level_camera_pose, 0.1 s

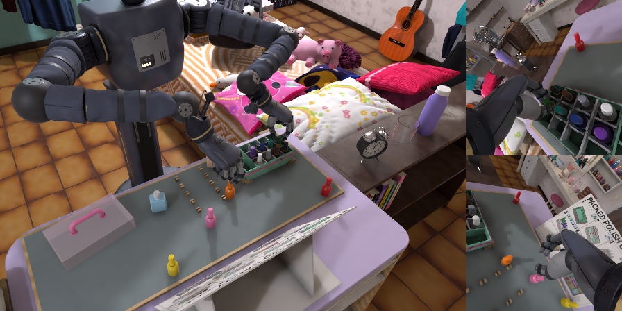R -1 670 642, -1 100 0, 92 0 -38, 24, tips 15 27 125, 23 66 125, 6 66 126, -10 40 66, -21 39 59. L 171 749 897, 4 100 -2, -100 5 8, 7, tips 16 -35 125, 24 -59 126, 7 -55 125, -10 -43 56, -22 -42 51. Base. Camera 831, 2 68 73, 100 -3 0
R500667410499600500592500462024t500500500i500500500m500500500r500500500l500500500 L543687474504600498400505508007t500500500i500500500m500500500r500500500l500500500 B500500500

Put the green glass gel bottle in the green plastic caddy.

R500667410499600500592500462025 L543687474504600498400505508009t500502500i500498500m500498500r500501500
